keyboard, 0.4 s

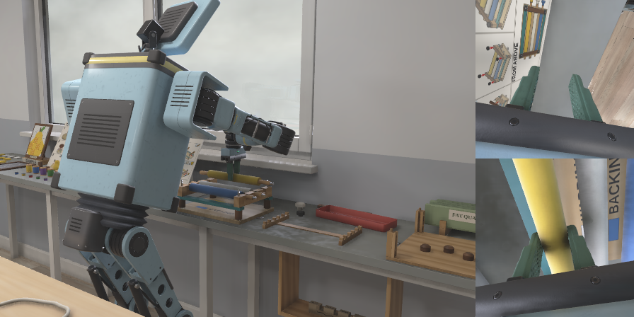R -15 384 1911, 0 100 0, -59 0 -81, 33. L -361 342 2066, 0 100 0, -59 0 -81, 40. Base. Camera 1274, 0 16 99, 100 -1 0

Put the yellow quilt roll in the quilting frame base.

R> a1 f15 e1 l1 x33
